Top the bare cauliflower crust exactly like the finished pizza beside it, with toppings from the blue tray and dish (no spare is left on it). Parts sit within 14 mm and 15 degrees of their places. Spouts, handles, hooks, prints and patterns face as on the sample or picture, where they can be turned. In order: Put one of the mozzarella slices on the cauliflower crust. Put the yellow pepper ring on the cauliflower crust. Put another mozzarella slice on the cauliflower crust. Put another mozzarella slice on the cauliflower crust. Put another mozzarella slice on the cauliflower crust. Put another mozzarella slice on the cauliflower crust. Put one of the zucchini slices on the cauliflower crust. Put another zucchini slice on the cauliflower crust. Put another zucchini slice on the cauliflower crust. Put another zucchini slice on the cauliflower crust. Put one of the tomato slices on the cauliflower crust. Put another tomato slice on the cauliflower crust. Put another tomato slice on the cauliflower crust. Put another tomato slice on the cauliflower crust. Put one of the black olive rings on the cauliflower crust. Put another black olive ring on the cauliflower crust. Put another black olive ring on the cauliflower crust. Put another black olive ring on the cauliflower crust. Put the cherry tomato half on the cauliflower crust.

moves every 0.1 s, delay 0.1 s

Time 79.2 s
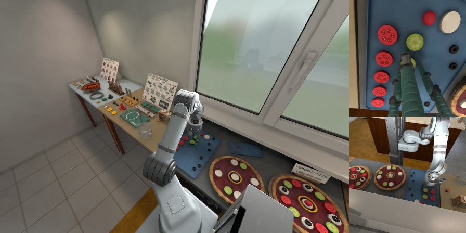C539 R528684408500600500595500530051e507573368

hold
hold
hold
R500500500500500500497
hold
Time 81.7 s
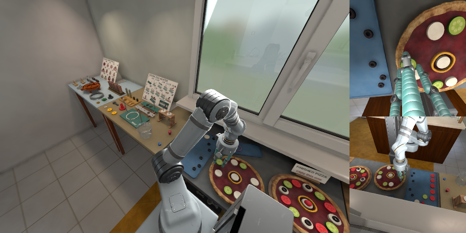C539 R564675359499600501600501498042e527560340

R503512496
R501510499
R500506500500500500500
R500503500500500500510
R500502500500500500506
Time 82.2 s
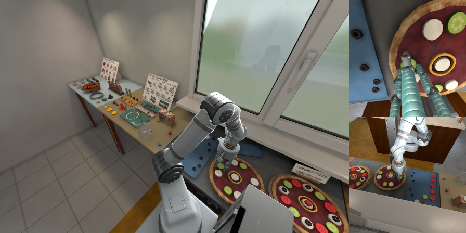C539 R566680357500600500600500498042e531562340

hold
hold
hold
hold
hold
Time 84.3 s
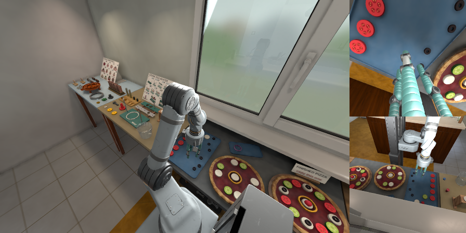C539 R520672373500600500577500564048e498554342

R455501515500482500500
R455504515501482500500
R457507515501482501500
R463512514500483501500
R471516511500484501500
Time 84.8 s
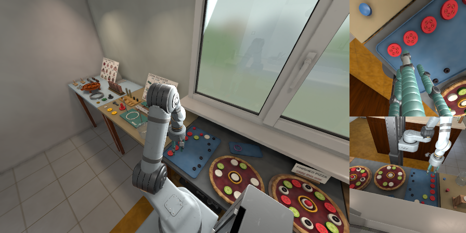C539 R496674381500600500551500586048e484555345

R483515506501488501500
R494512502501493501500
R500507500
R501502500500499500500
R500500500
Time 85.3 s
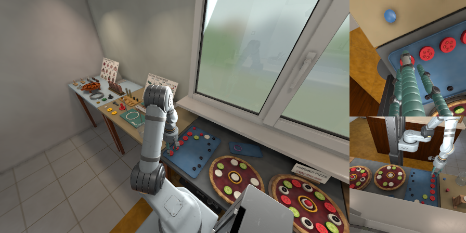C539 R488681384499600500535500594048e481559351

hold
R500501500
R500505499
R500510497
R499510498
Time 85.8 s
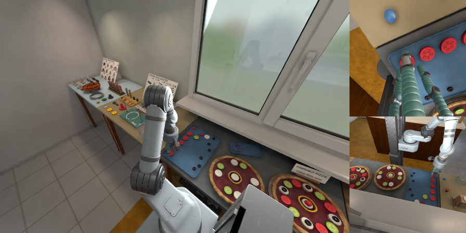C539 R488681384500600500534500594048e481560351

R499507499500500500493e499506502
R500504500e499504500
R500502501
hold
hold
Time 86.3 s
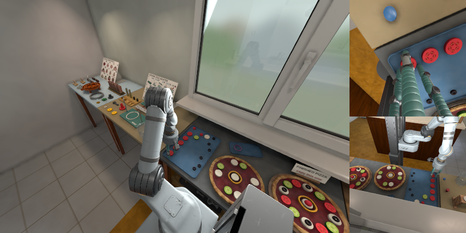C539 R488685383500600500534500594048e481562353

hold
hold
hold
R500500500500500500497
hold
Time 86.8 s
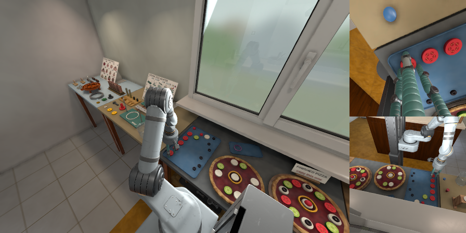C539 R487685383500600500534500594042e481562353

R500500500500500500496
R500500500500500500508
R500499500
R500493500
R501486499
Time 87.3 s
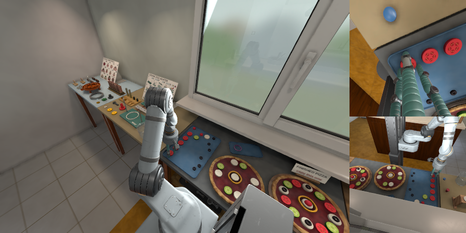C539 R487685383500600500534500594042e481562353

R509478497500501500500
R519474494500503500500
R533478489500505501500
R546485486500507500500
R552493484499509500500
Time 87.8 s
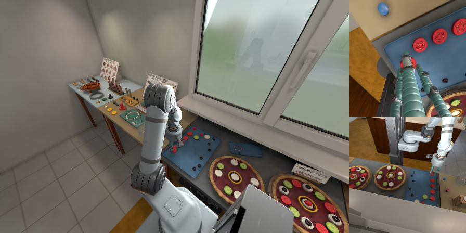C539 R495674381500600501538499593042e484555345

R554497483499511500500
R553500483499513500500
R553501483499514499500
R553501483499515499500
R553500483500516499500
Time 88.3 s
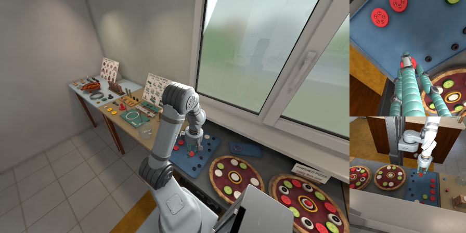C539 R523672372499600500557501582042e500554342

R553500483500516499500
R553500483500516499500
R553500483500517500500
R553501483500517500500
R553501483500516499500
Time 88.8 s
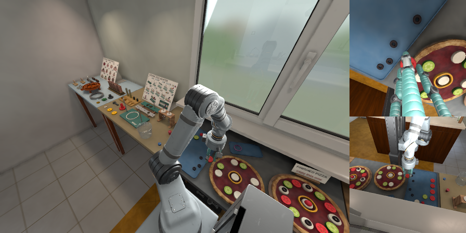C539 R552672363499600500579501562042e519556340

R553500484499515499500
R553500484499515499500
R553501483500514499500
R553501483501512499500
R552502484500511499500
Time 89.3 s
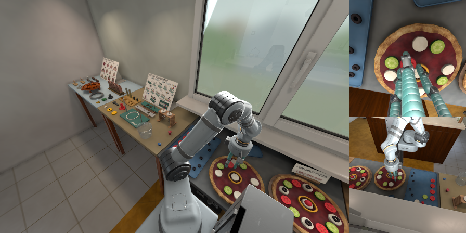C539 R580672354499600500593501537042e539561338

R549504485500509499500
R543506487500507499500
R532508490501505499500
R521511493500503499500
R510512497500501499500
